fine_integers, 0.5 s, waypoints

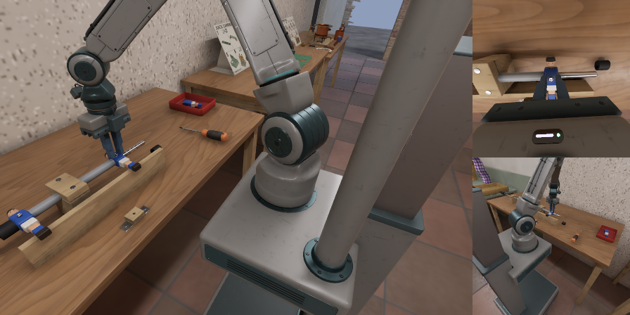R 497 124 97, 0 1 -100, 3 -100 -1, 18. Base. Camera -29 470 490, 35 -73 -59, -89 -45 3
49697,12354,9707,-31323,-524,-72,1759,0,0,0

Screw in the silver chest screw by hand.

49714,12354,9688,-30977,-4452,-113,467,-3,0,2
